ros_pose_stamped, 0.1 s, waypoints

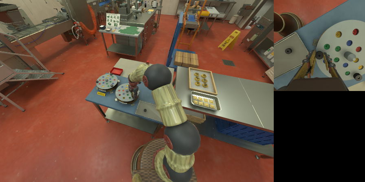R 610 210 954, 1 0 -100, 71 70 1, 30. Camera 55 193 1764, 61 -2 -79, -2 -100 0
pose: {position: {x: 0.6097, y: 0.2098, z: 0.9539}, orientation: {x: 0.386, y: 0.923, z: 0.002, w: 0.003}}
gripper: {position: 0.0297}

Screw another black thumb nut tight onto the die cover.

pose: {position: {x: 0.6097, y: 0.2093, z: 0.9541}, orientation: {x: 0.600, y: 0.800, z: 0.000, w: 0.003}}
gripper: {position: 0.0201}
